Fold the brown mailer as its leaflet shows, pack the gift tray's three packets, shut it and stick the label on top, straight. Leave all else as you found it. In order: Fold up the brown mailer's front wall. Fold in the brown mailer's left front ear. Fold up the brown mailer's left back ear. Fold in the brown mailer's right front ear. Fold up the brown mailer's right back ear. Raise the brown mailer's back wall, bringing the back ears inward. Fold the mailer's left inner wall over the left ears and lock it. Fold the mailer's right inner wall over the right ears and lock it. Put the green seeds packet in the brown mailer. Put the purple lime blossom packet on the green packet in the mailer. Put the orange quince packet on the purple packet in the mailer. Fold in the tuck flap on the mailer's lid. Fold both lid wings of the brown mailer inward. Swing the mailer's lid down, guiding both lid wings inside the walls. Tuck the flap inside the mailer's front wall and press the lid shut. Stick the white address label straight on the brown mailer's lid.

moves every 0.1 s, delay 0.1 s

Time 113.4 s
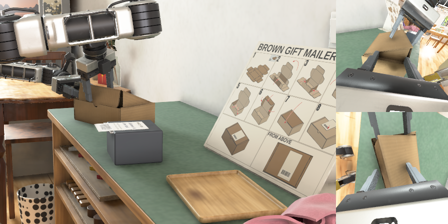C512 R451564623501593536567472569076e487507541 L441566642571516432431500428070e332546669

R495508495484500515500
R496509498489500510500
R497511499
R498508499
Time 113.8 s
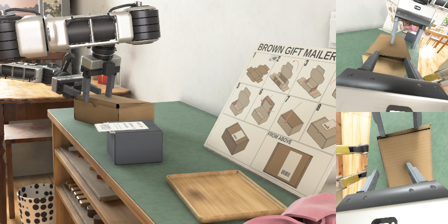C512 R449567621484597518570498572076e486510545 L441566642571516432431500428070e332546669

R499502499499500500494 L500503500
R501487500500500495500 L499496501503499504500
R504471499502501488476 L498486503506498507500
R513466493505503477500 L500479508507498507500
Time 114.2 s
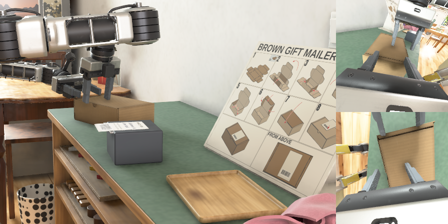C512 R449567621487598518570497572070e486509545 L441566642571519432431499427070e331544669

R523472486508504469490 L502480513507498508488
R531484480509505465500 L505484519506498508500
R532493477508505465500 L506487522506498507481
R528497479507504470500 L507491523507498507500
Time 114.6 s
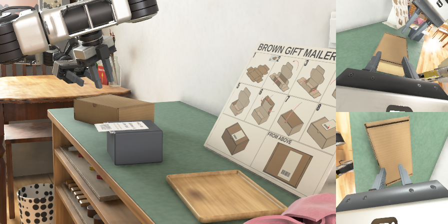C512 R458555615529592527564460566035e484496542 L442558648570534437434499425058e332535672

R522498483505503477500e497490499 L507493523507497508481
R514500488503502488500e498494498 L508493521506497507500
R507500494501501496500 L507494519506498507481
L505496517506498507500
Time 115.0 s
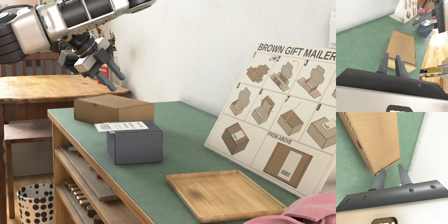C512 R468554608559574532549436559035e483491541 L445554658568547444437500423020e337529674

R500501499499500500500 L504497514506498507500
L502498509
R500501500 L501499503501499502500
hold
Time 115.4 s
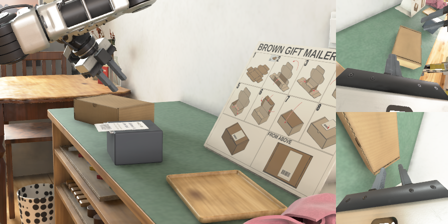C512 R468554607560574531549436559035e483491540 L447552663565557449438500421000e341524675

hold
B499500499
B497500493
B493500482
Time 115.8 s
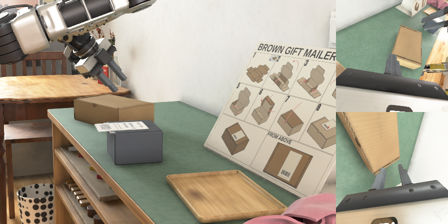C512 R468554607560574531549436559035e483491540 L447552663565558450439499421000e341524675

B489500468
R500500499 L501500498 B484501455
B480501445
R500499499 B477501437
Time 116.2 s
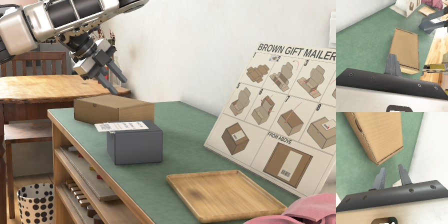C512 R469554595562574526554436554035e478491527 L453552653560557444432499427000e349524674

B476502431
R500500499 L500500500500501500500 B474502427
L500500500 B473502425
B474502427
